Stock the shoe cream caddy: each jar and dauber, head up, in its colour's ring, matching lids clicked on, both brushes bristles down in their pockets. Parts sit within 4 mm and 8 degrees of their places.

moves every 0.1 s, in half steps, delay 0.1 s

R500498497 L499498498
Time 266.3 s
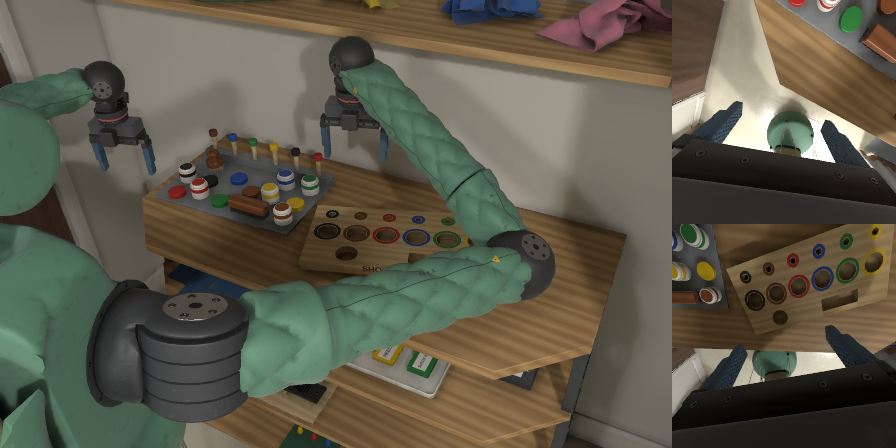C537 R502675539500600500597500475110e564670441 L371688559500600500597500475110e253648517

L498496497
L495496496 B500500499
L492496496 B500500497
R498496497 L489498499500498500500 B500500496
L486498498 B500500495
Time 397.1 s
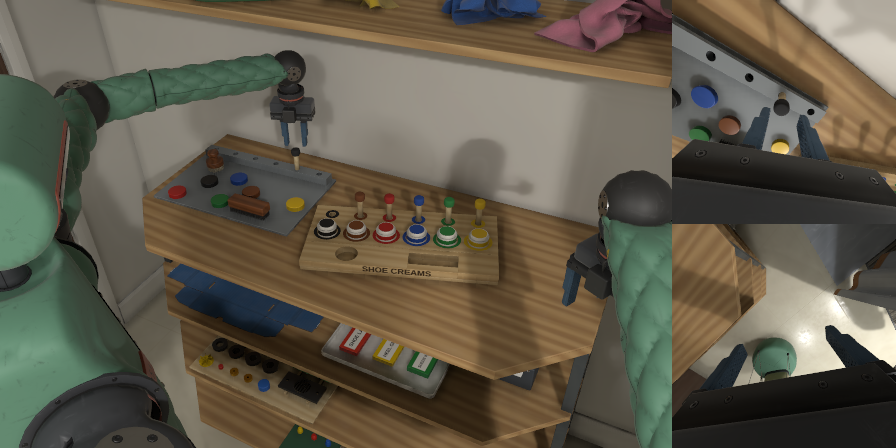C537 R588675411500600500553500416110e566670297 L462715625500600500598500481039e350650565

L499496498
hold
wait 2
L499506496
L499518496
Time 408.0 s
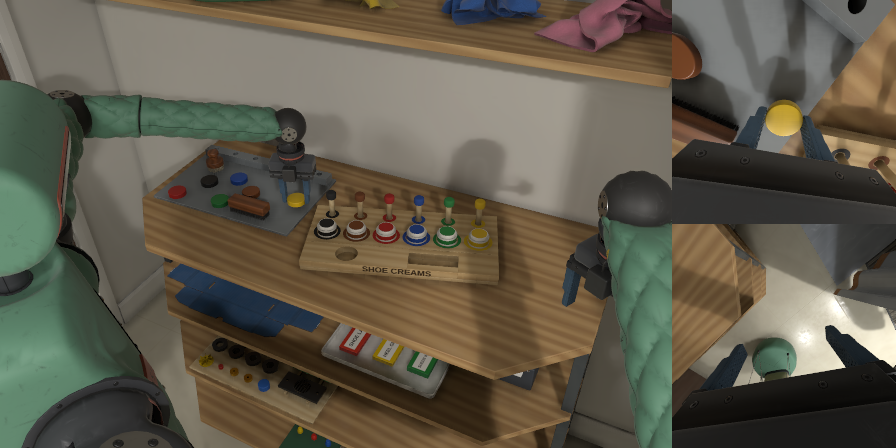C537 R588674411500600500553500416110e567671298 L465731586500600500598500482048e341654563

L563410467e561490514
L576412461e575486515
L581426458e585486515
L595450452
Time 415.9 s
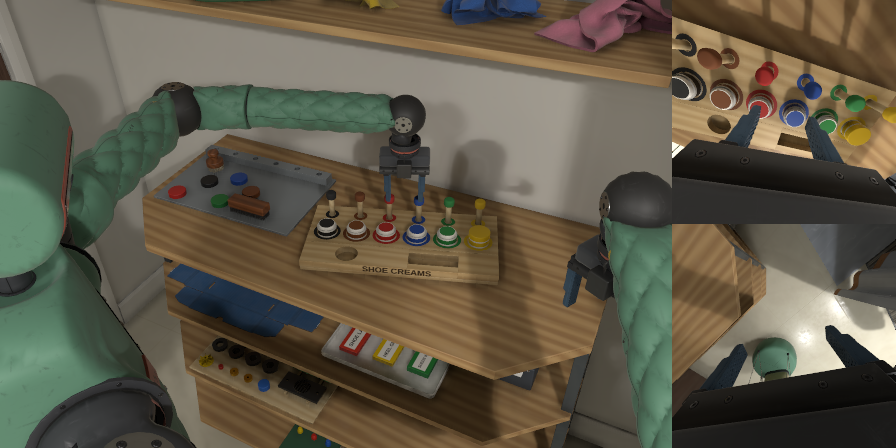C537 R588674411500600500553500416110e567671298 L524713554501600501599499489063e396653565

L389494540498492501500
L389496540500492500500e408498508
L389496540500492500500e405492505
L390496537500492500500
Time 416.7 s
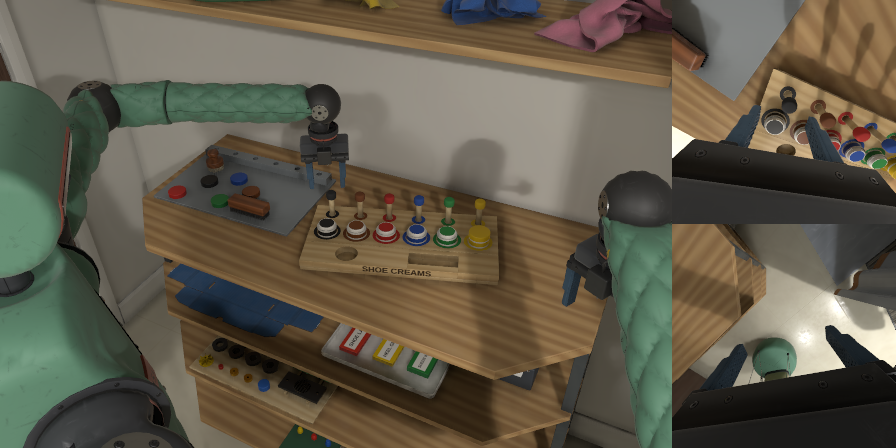C537 R588674411500600500553500416110e567671298 L479712570500600500600500500063e352651566

L390506537500492500500
L393512535500492500500
L394520536500492500500e423488479
L397522537500494500500
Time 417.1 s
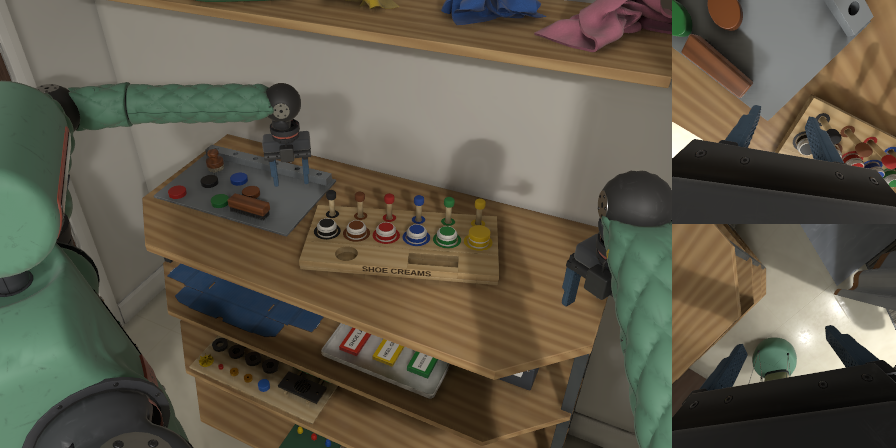C537 R588674411500600500553500416110e567671298 L457716579501600500600499506063e331649561

L395522538500494500500
L394524536501494502500
L394524536501494502500
L394524536
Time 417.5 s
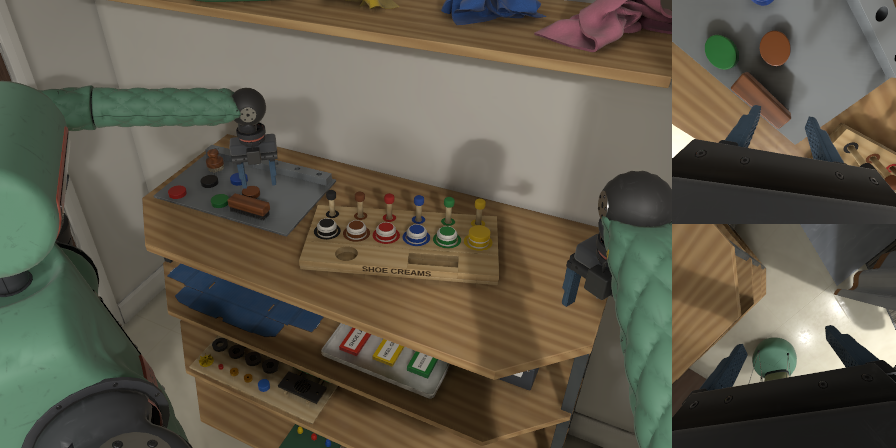C537 R588674411500600500553500416110e567671298 L435721587501600501599499510063e313647554

L394526536500498500500
L394530536
L403534532
L437542521
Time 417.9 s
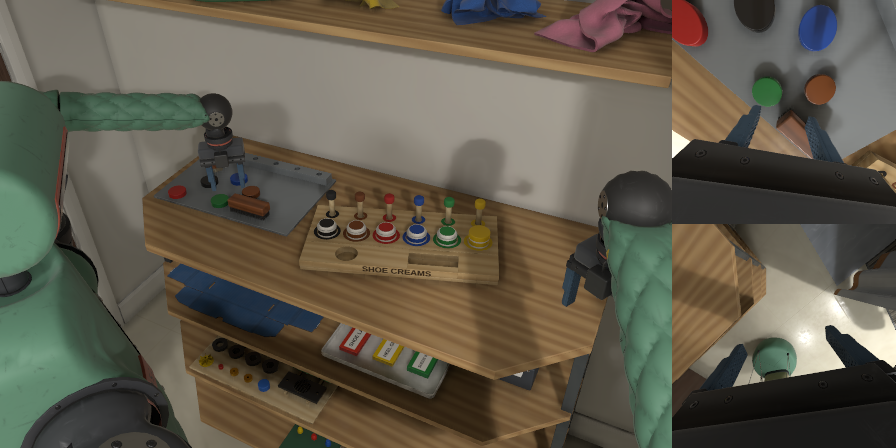C537 R588674411500600500553500416110e567671298 L414728595501600500599499511063e300644546

L472544509
L496528501
L499510498
hold
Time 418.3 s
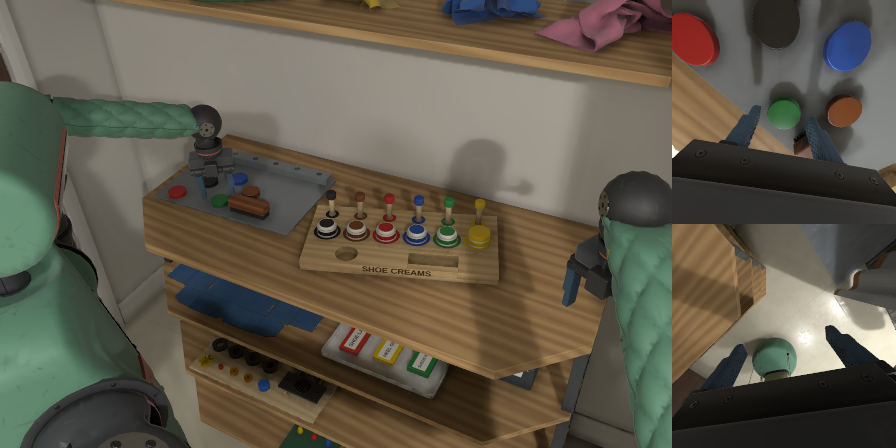C537 R588675411500600500554500416110e567671298 L411735596500600500599499511063e299644546

hold
hold
hold
L500496497
L502496496
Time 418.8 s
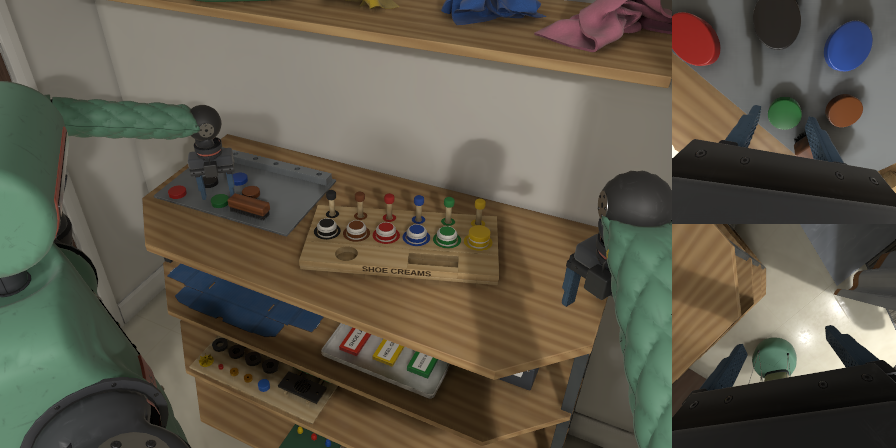C537 R588674411500600500554500416110e567671298 L410734596501600500599499511063e299644546

hold
hold
hold
L499502496
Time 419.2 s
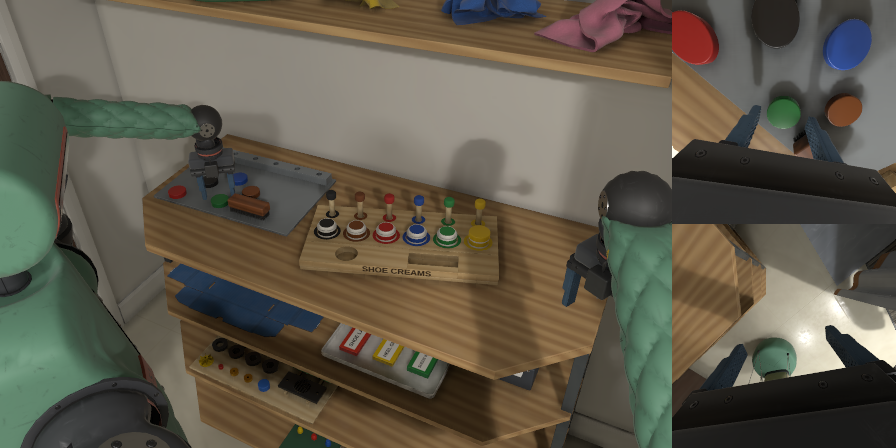C537 R588674411500600500553500416110e567671298 L411734596500600500599499511063e299644546

L499508496
L500514497
L500516497
L500512497
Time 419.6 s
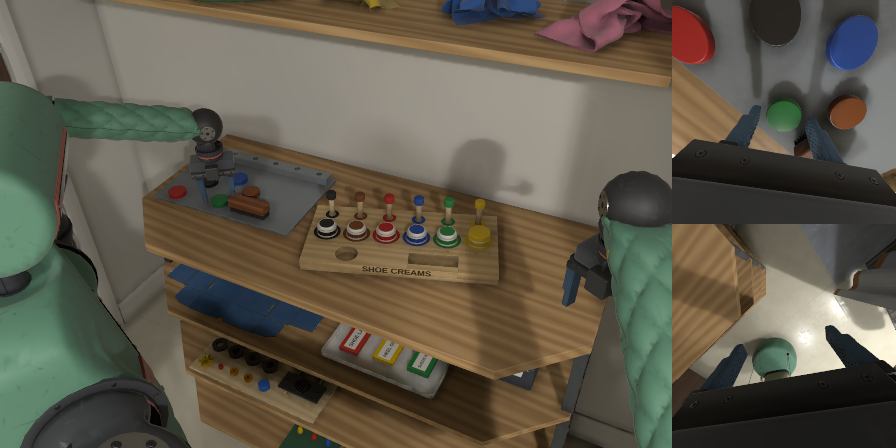C537 R588675411500600500553500416110e567671298 L411738596500600500599500511063e300645546

L500506497
L499500498
hold
L499496498500500500479
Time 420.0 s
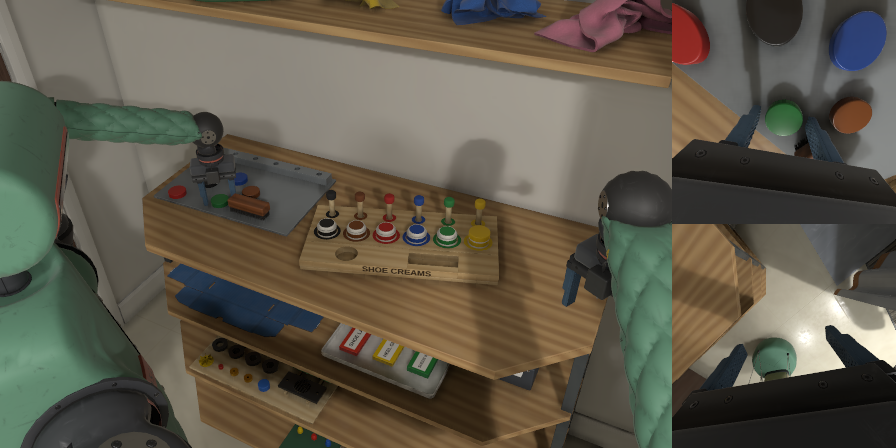C537 R588674411500600500554500416110e567671298 L411739596500600500599500511063e300645546

hold
hold
L500496497
hold
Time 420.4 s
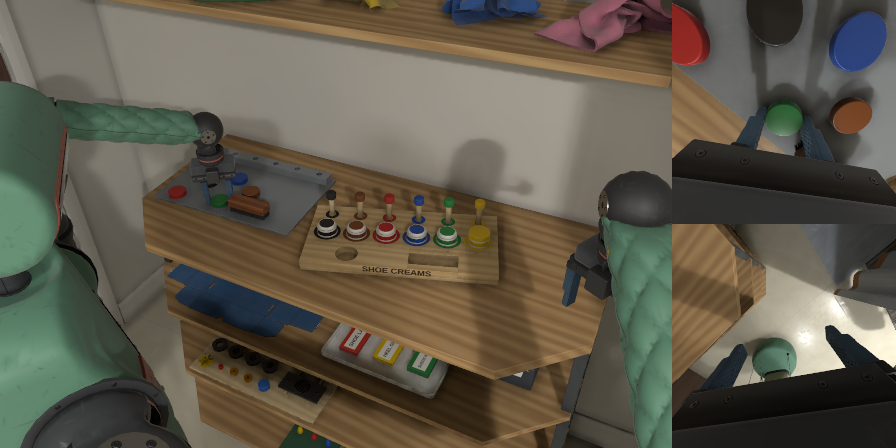C537 R588675411500600500553500416110e567671298 L411739596500600500599500511048e300645546

hold
L500488497500500500493
L500476497500500500504
L502448496
L507426489
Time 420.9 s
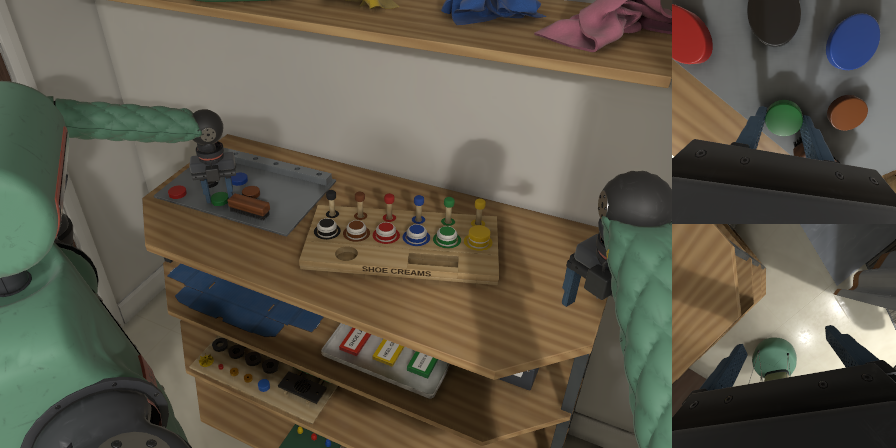C537 R588675411500600500553500416110e567671298 L411735595500600500599500511048e299644546

L534430469
L563454444
L586476431500504500500
L592486429500506500500
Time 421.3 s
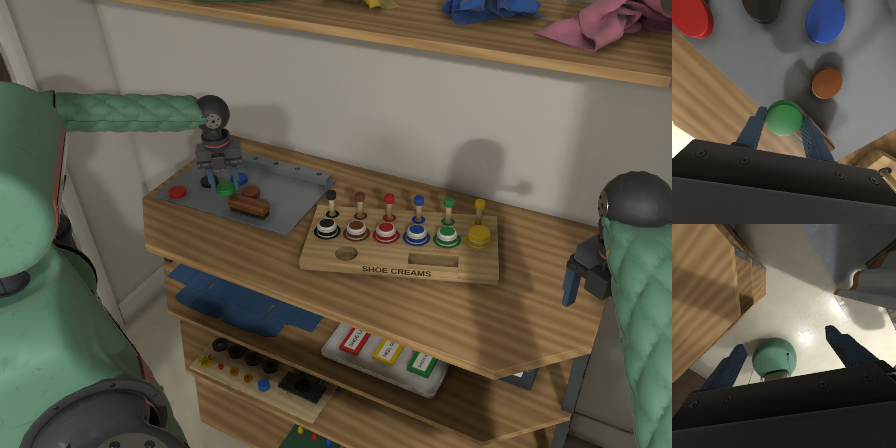C537 R588674411500600500553500415110e567671298 L422725586500600500600500510048e303645548

L591488432500506500500
L591488432500506500500e579518543
L595488434500508500500e589516543
L598486437499508498500e595514541
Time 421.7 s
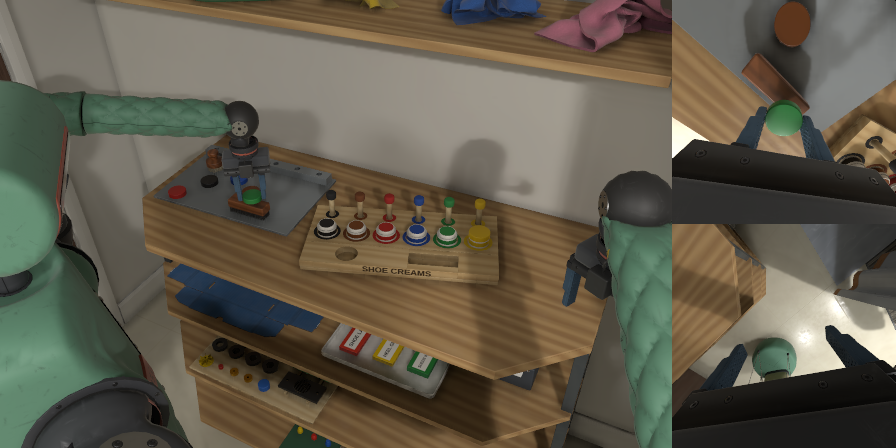C537 R588674411500600500554500416110e567671298 L442723573500600501600500505048e317648556

L599490441499508498500
L602490442500508500500
L604492445500508500500
L605490449500508500500
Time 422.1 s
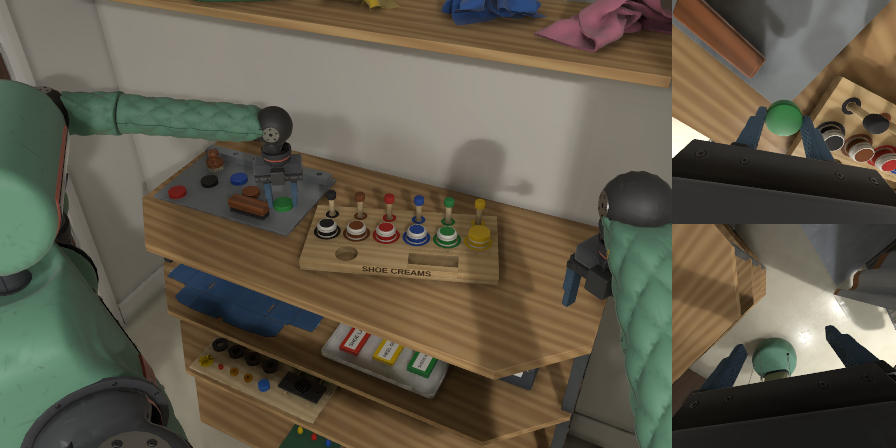C537 R588675411500600500553500416110e567671298 L462722562500600500600500500048e336651562

L605492452502508499500e616510526
L604492455502510499500
L608492457502510499500
L605494459500508500500
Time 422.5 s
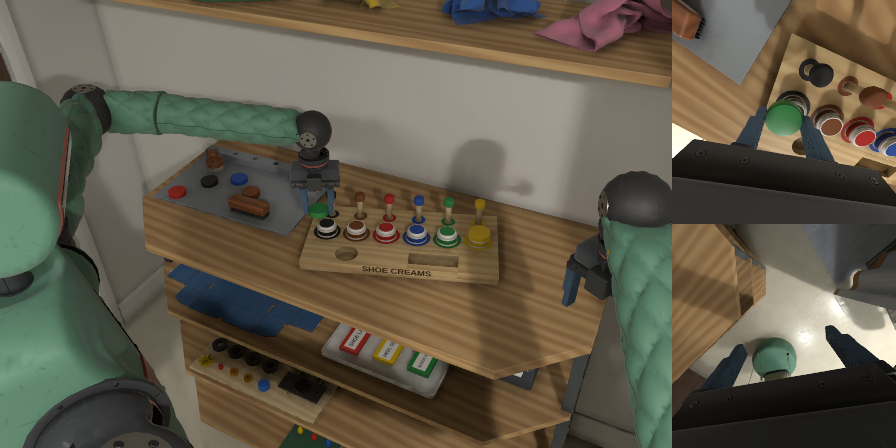C537 R588675411500600500554500416110e567671298 L484721553500600500600500493048e358653566

L607496462500508500500
L607496468500508500500
L612498469500508497500e628510495
L610498473500508497500
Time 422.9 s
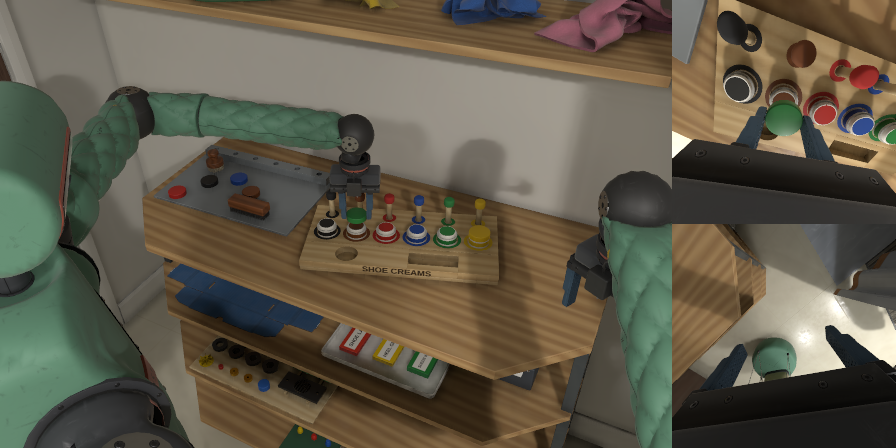C537 R588675411500600500554500416110e567671298 L507721546500600500599500488048e382656567

L610496476502508499500
L613496479500506500500
L611498483502506499500
L612500484e624506467
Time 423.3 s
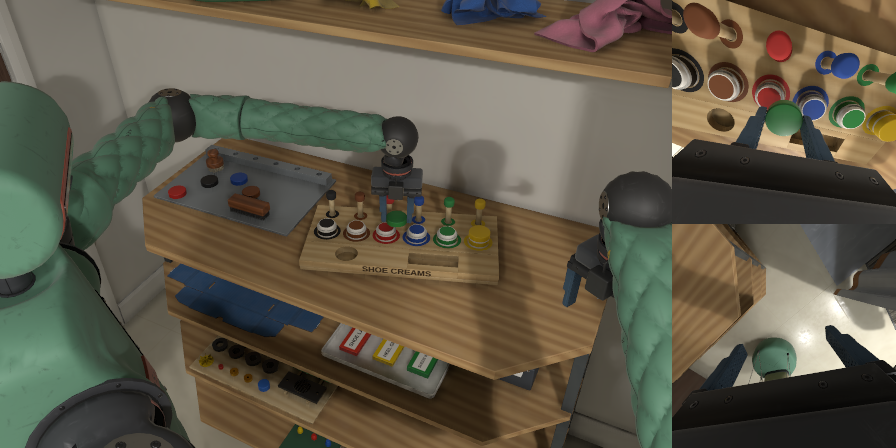C537 R588675411500600500554500416110e567671298 L530721542500600500598500483048e405657563

L611500487502502499500
L608502492
L578516496
L546526497
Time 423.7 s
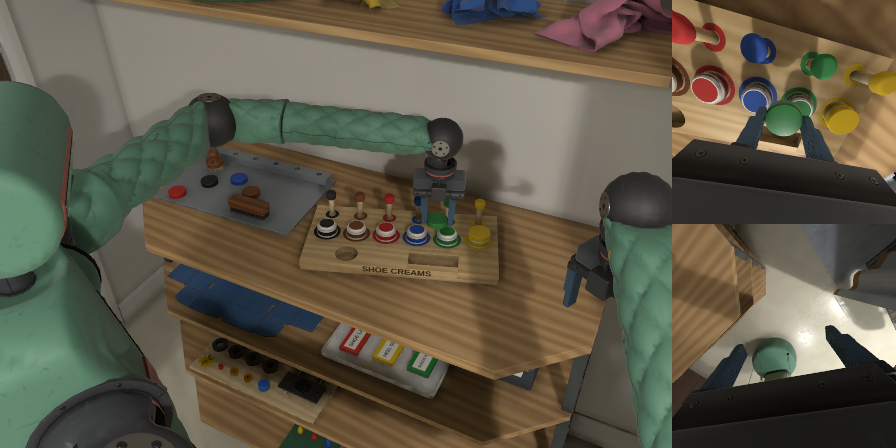C537 R588675411500600500554500416110e567671298 L551723540500600500598500482048e425658556

L518520501
L503506500
hold
hold
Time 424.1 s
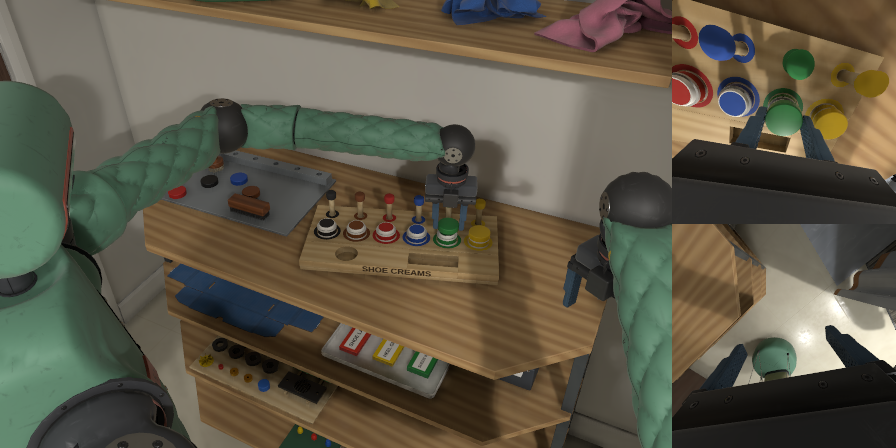C537 R588675411500600500554500416110e567671298 L554726540500600501598500482048e427660555

hold
hold
L497498502
L495498504
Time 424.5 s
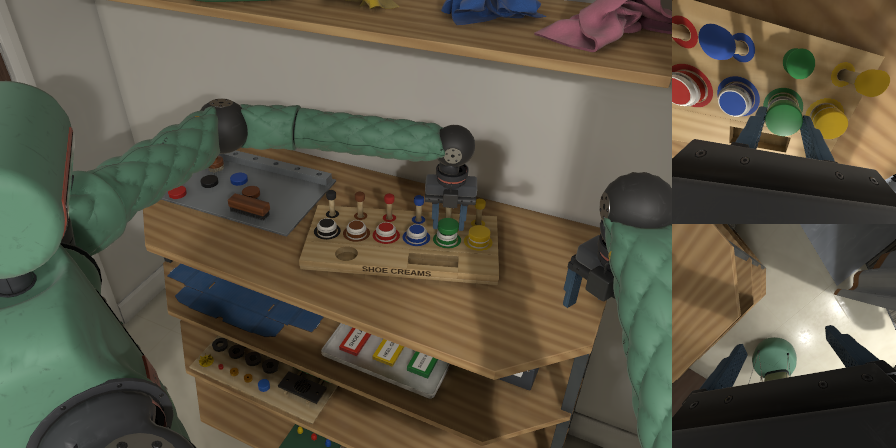C537 R588675411500600500553500415110e567671298 L554726540500600501598500482048e427660555

hold
hold
hold
L498502497
L496508495
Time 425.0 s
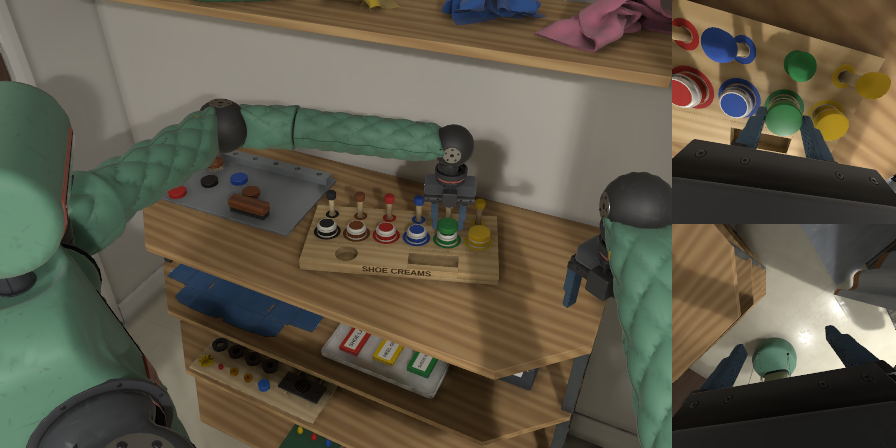C537 R588675411500600500553500416110e567671298 L554726540500600501598500482048e427660555

L496512495
L496512498
L497508500
L497504500500500500510
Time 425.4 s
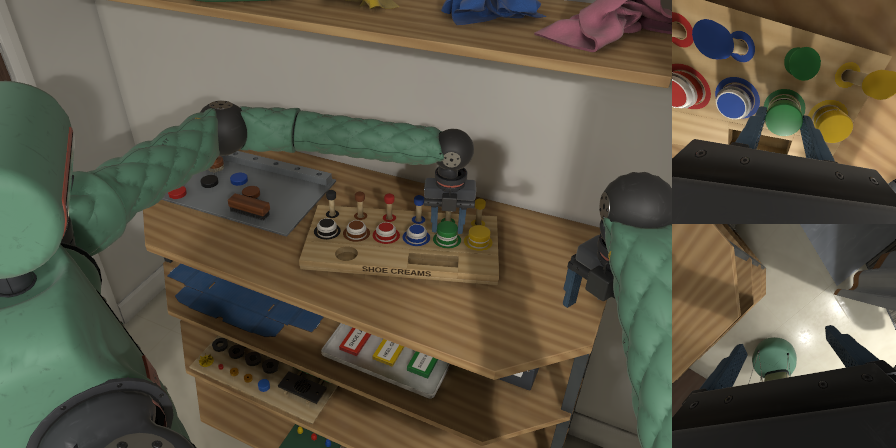C537 R588675411500600500553500416110e567671298 L553729539500600501598500482048e427661555

L497500500
L497500500
hold
L497496500
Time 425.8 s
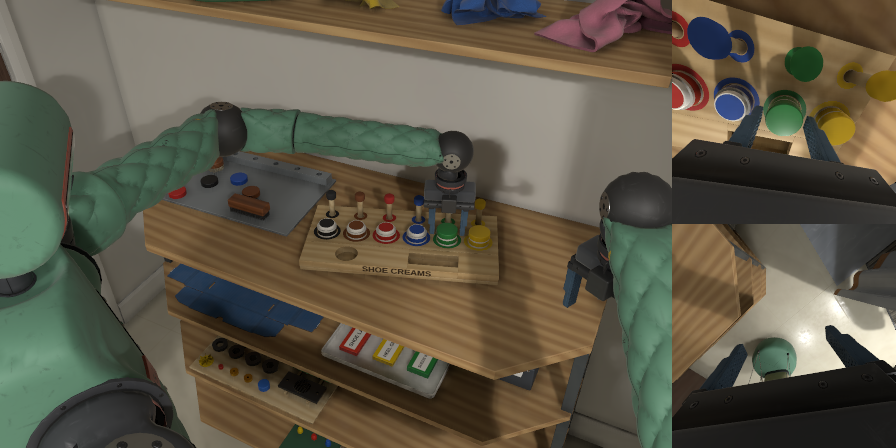C537 R588675411500600500554500416110e567671298 L553729539500600501598500482058e427662555

L497482500
L497472500e514492495
L498476501e515494493
L497486500e515496493
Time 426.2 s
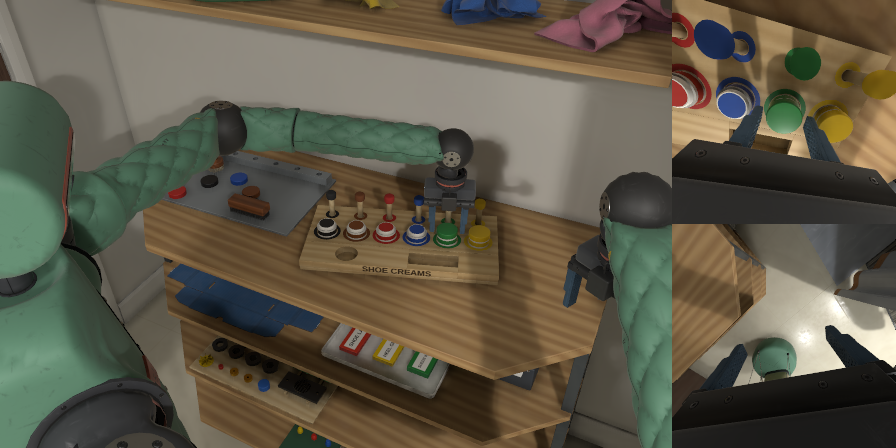C537 R588675411500600500554500416110e567671298 L553726539500600501598500482058e427660555

L497494500e517504492
hold
L498496501500500500462
hold
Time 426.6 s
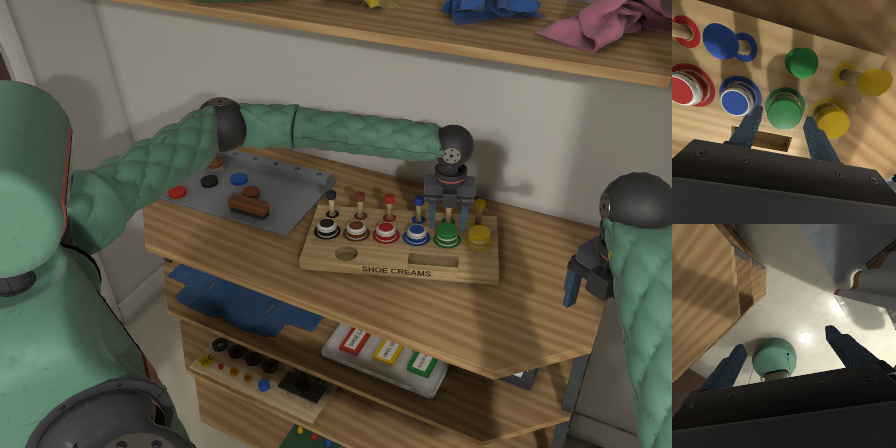C537 R588675411500600500553500416110e567671298 L553726539500600501598500482058e427659555

hold
hold
hold
hold
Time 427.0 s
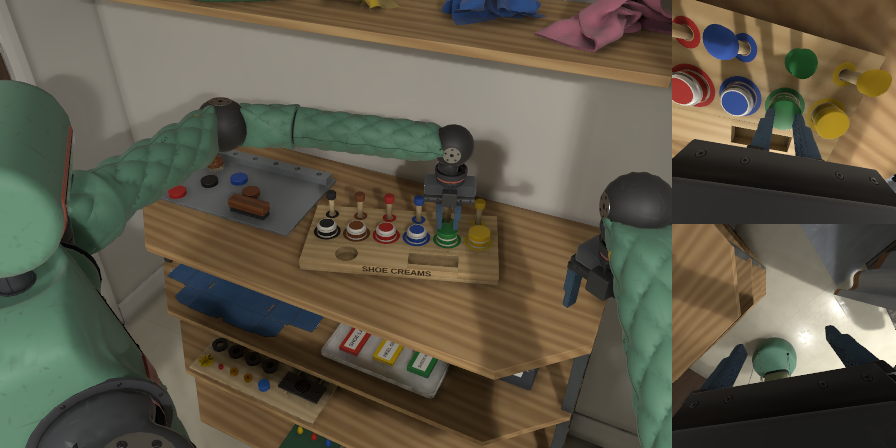C537 R588675411500600500554500416110e567671298 L553725539500600501598500482020e427659555

L497500500
L497506500
L497512500
L497516500
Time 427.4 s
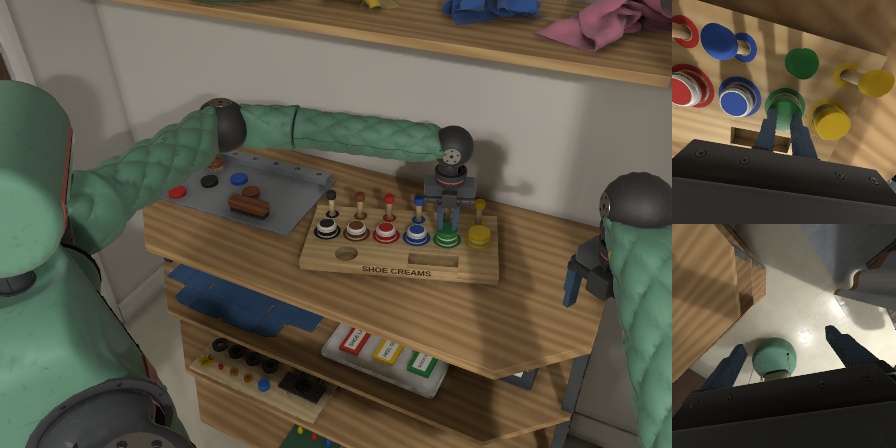C537 R588675411500600500553500416110e567671298 L553726539500600501598500482020e427660555

L497522500
L497530500
L497534500
hold
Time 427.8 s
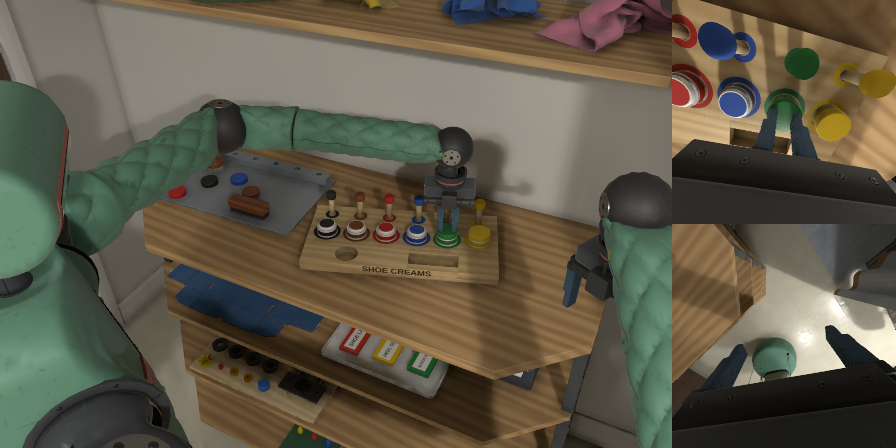C537 R588674411500600500553500416110e567671298 L553727539501600501598500482020e428660555

hold
L497520500
L497506500
L497500500
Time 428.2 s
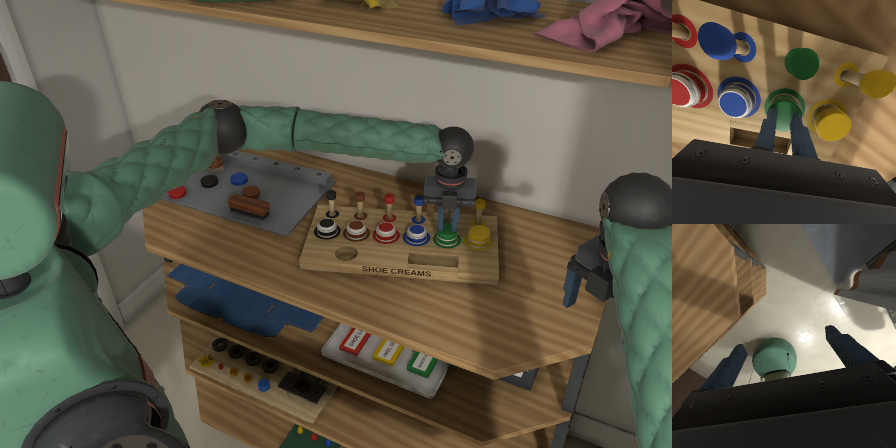C537 R588675411500600500553500416110e567671298 L553727539500600500598500482020e428661555

L494492502
L477472513
L456452524500500497540e469478516
L429442539499500498540
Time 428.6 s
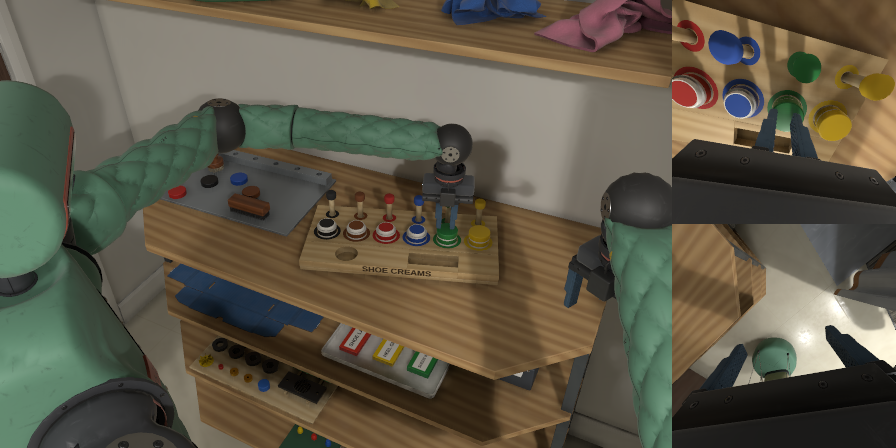C537 R588675411500600500554500416110e567671298 L550723542500600500598500482020e423658557

L414450549500500500540
L409462555500500500522
L407468559
L406480558e419492520
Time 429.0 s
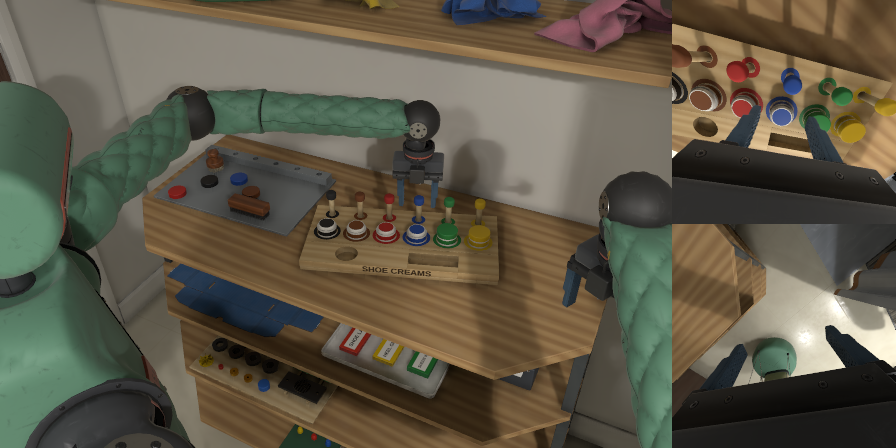C537 R588674411500600500553500416110e567671298 L532714553501600501598499482063e405654563

L404488556e424492516
L403492557e421498513
L404494556e426502509
L401494559e422498507
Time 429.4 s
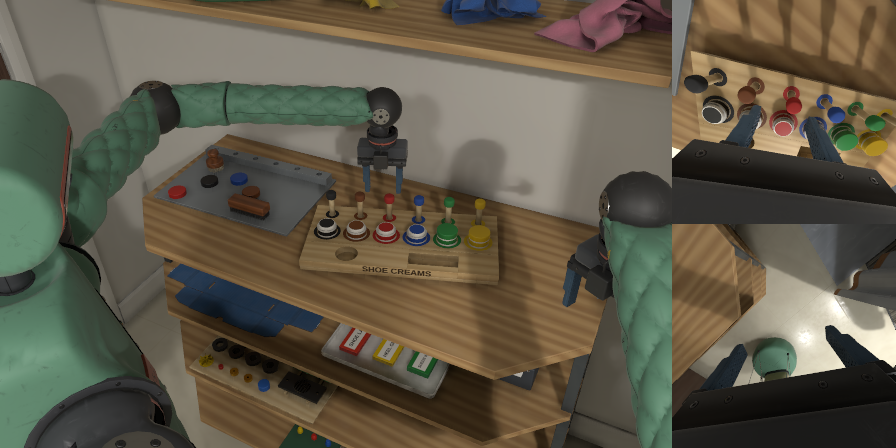C537 R588674411500600500553500416110e567671298 L513713565501600500598499482063e385652567

L404494556e430498504
L404496559498500501500e426498502
L404498556
L406508555
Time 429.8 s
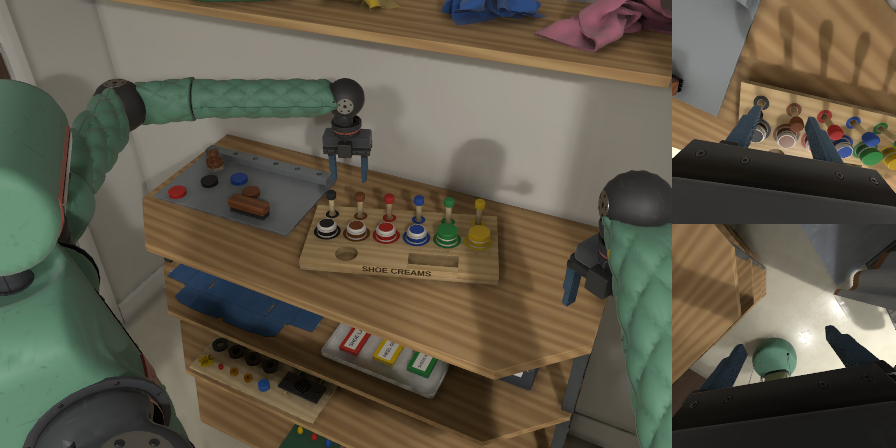C537 R588675411500600500554500416110e567672298 L493713577500600500598499482063e366651567

L408512554
L408518554
L404520556e437498491
L408522554
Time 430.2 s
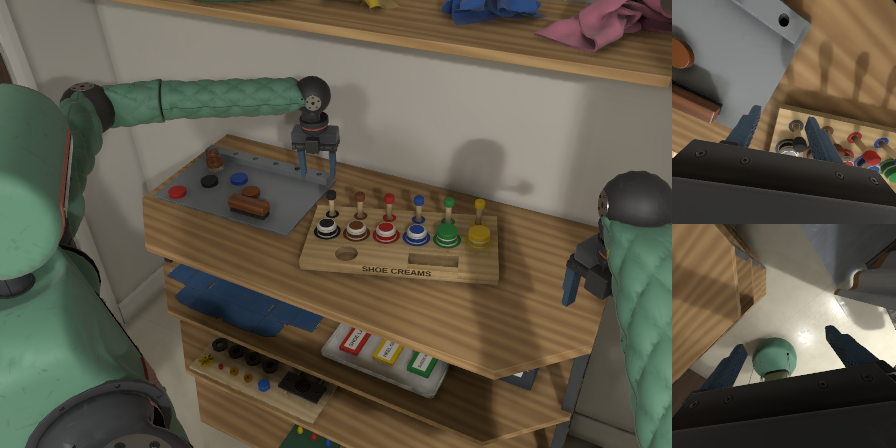C537 R588674411500600500553500416110e567671298 L474717589500600500598500481063e349651565

L406522555
L408522554
L408522554
L406522555
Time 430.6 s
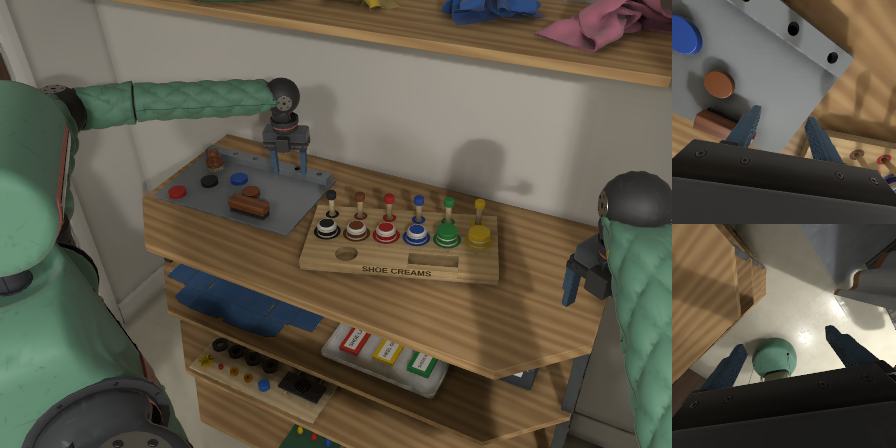C537 R588674411500600500553500416110e567671298 L455722601500600499598500481063e335651562

L408524554
L408522554
L408524554
L410524554
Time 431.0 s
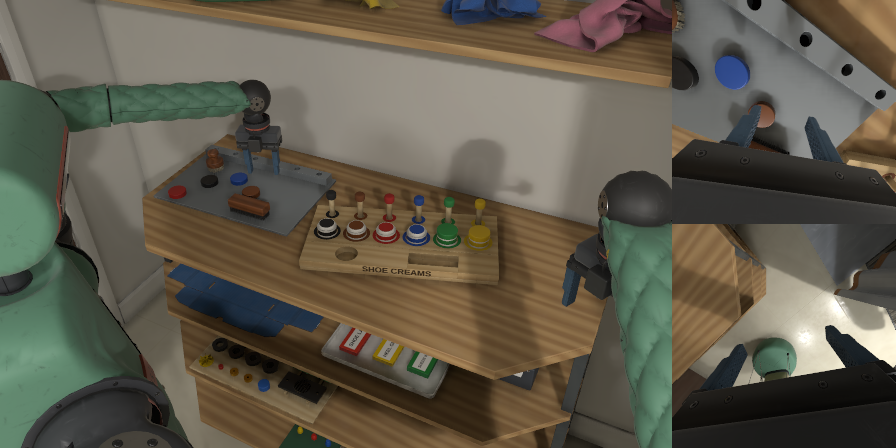C537 R588674411500600500553500416110e567671298 L436727613500600499598500481063e323650558

L414524552
L429524539
L452522527
L476514511501502502500
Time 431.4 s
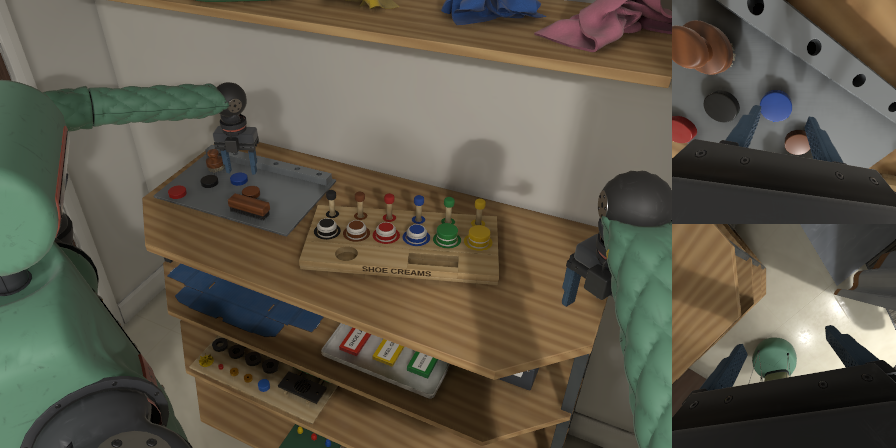C537 R588674411500600500553500416110e567671298 L422733621500600499598500481063e317649555

hold
hold
L500496497
hold
hold
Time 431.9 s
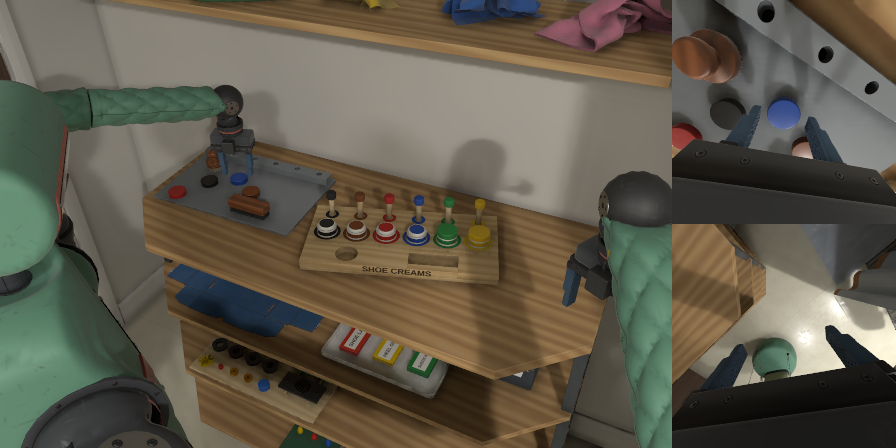C537 R588674411500600500554500416110e567671298 L421734622500600500598500481063e316649555

hold
L501494494
hold
hold
hold
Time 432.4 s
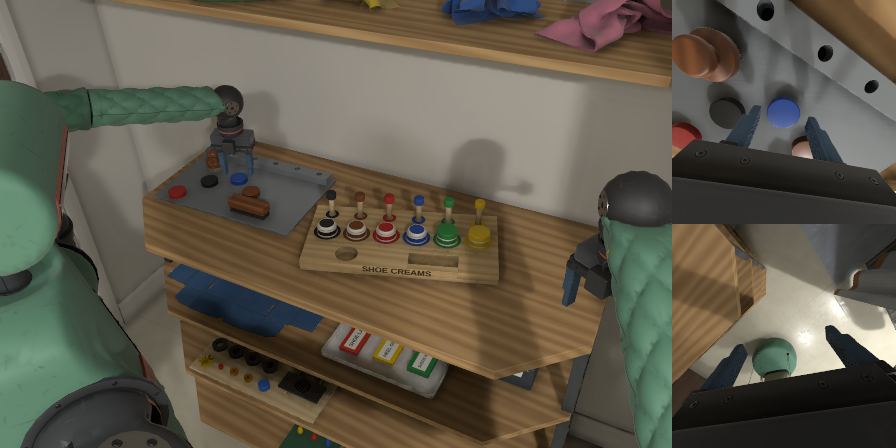C537 R588674411500600500554500416110e567671298 L421734622500600500598500481063e316649555

L500502497
L499510496
L498516497
L498518497
L498514497
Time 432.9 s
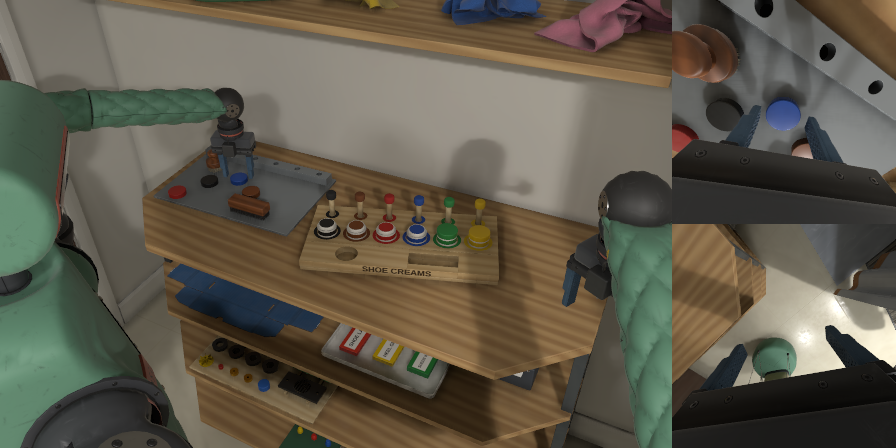C537 R588675411500600500553500416110e567671298 L421737622500600500598500481063e317650555

L500508497
L499502498
L500498497
hold
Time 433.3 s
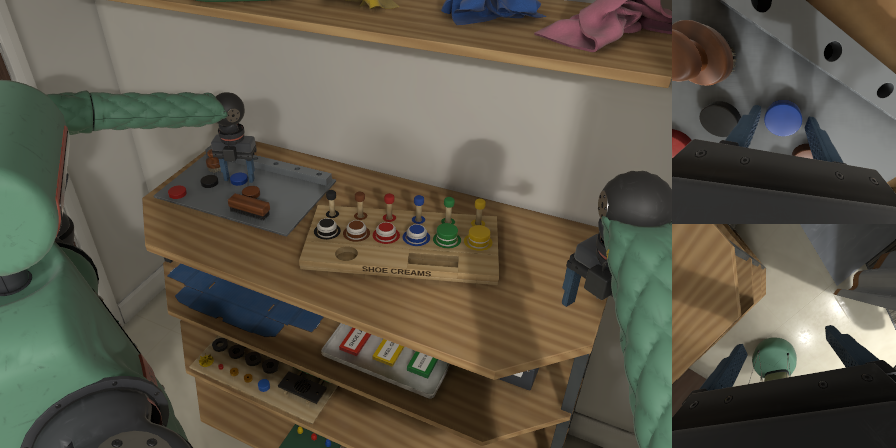C537 R588674411500600500553500416110e567671298 L421739622500600500598500481063e317650555

L500494497500500500479
hold
hold
hold
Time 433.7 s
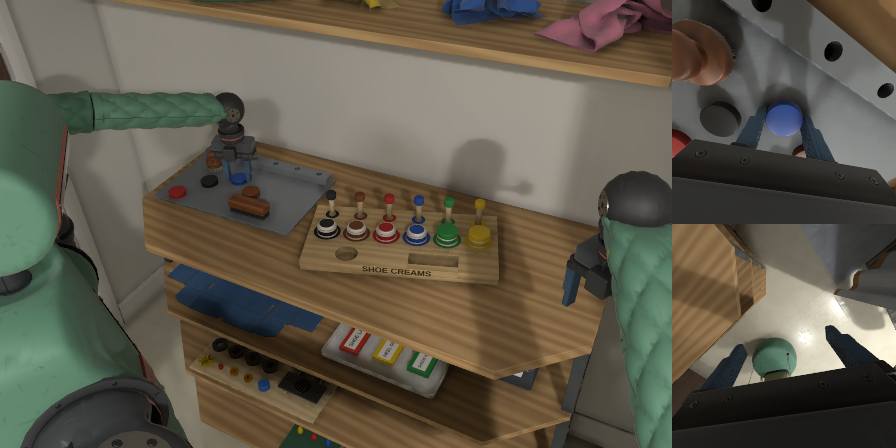C537 R588675411500600500553500416110e567671298 L421739621500600500598500481048e317650556

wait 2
L499488498
L502478496
L518462484
L540450469e525496513
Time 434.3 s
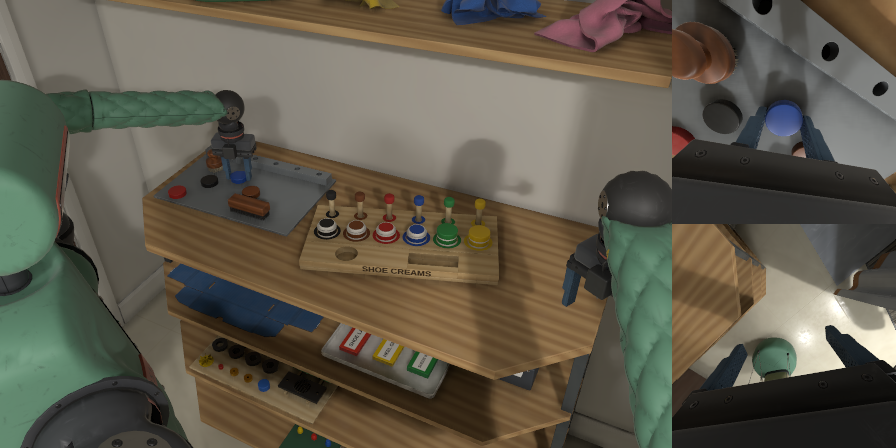C537 R588674411500600500553500416110e567671298 L422736621500600500598500481048e317650555

L563450454
L581454445
L586462438500500500500
L586462438
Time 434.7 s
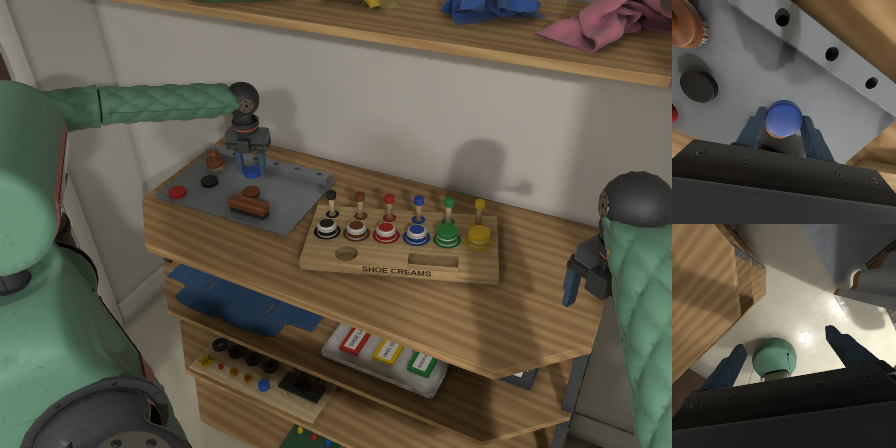C537 R588675411500600500553500415110e567671298 L437727610500600500598500481048e323650558

L588460437
L588462437e568506523
L586462438e574500524
L586462438
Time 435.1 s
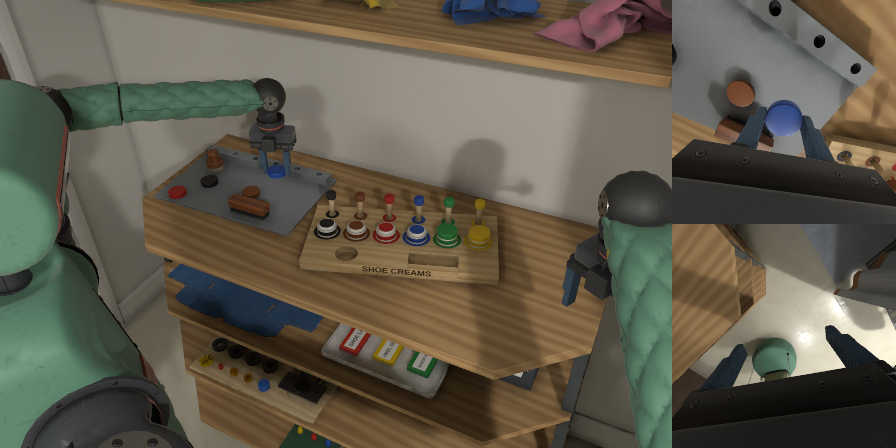C537 R588674411500600500554500416110e567671298 L455720598500600500598500481048e334650562

L588462437
L589464436
L586466438
L589468436
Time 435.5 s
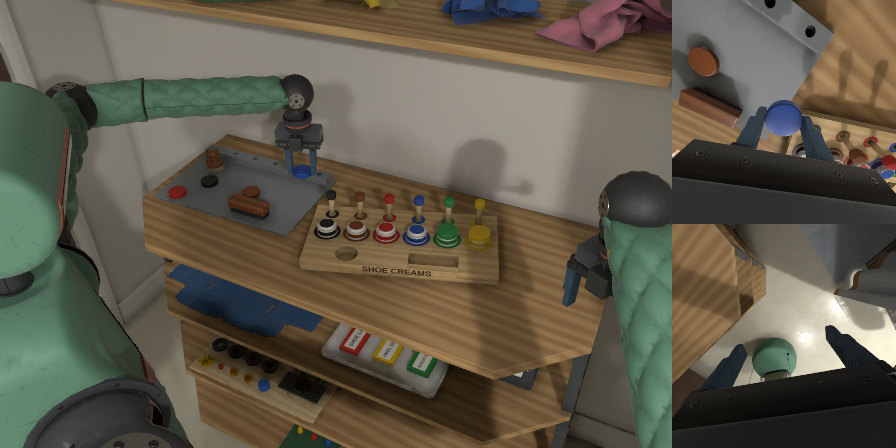C537 R588675411500600500553500416110e567671298 L473713586500600500598500481048e348650565

L589478436e594502513
L589488436
L592494436
L589500436
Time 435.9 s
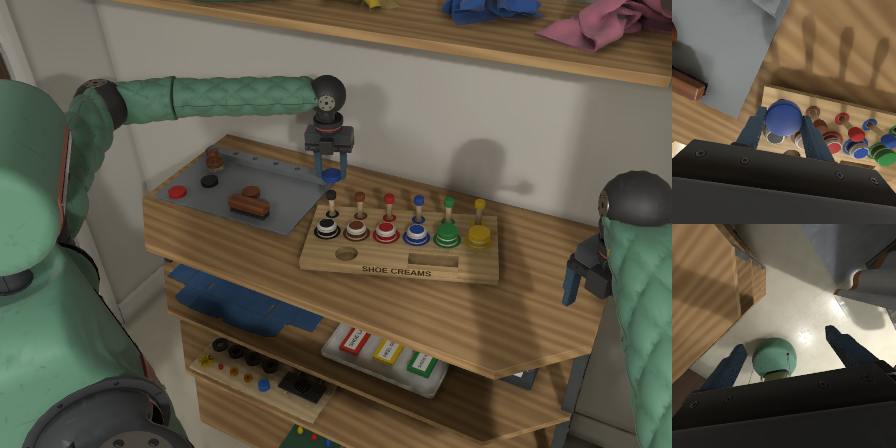C537 R588675411500600500554500416110e567671298 L491711573500600500598500481048e365651567

L593500433e610510501
L591500435e604508498
L592500436500498497500e606508494
L591502435
